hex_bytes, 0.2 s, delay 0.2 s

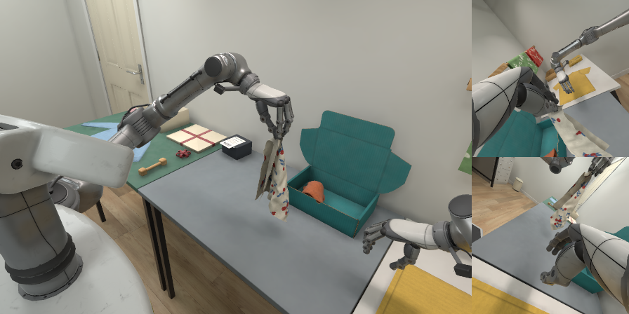R 379 571 468, -15 98 14, -71 -21 67, 49, tips 13 18 134, 25 84 135, 7 83 135, -12 84 131. L 123 326 681, 29 94 -19, -79 34 51, 0, tips 17 -42 135, 25 -54 136, 6 -53 136, -11 -52 131. Base. Camera 724, 0 51 86, 100 -1 0

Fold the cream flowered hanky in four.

800800800800800800851800800800800800800800800800800800800800800800800800800FFF800800800800800800800800800800800800800800800
